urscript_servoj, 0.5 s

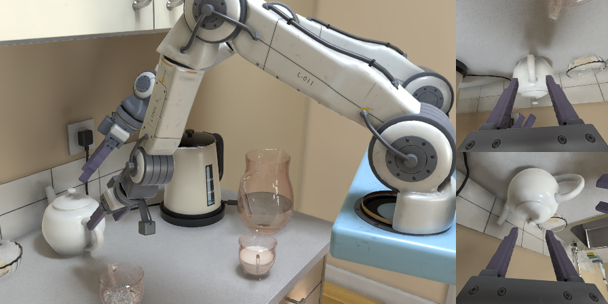R joints -15 61 65 34 20 -46, 951 44 190, 53 34 -78, -54 84 0, 50. L joints 0 53 108 -35 -29 15, 850 119 127, 65 -28 -70, 39 92 0, 50. Torso joints 906. Camera 284 846 594, 35 -88 -33, -92 -38 3
servoj([-0.2647, 1.0718, 1.1282, 0.5922, 0.3410, -0.8081]) # right
rq_move(96) # right
servoj([0.0036, 0.9329, 1.8871, -0.6151, -0.5067, 0.2642]) # left
rq_move(96) # left
set_torso([0.906])

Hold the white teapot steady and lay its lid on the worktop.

servoj([-0.2709, 1.1474, 1.0261, 0.5483, 0.3598, -0.7571]) # right
servoj([-0.0119, 0.9915, 1.8118, -0.6105, -0.4891, 0.2759]) # left
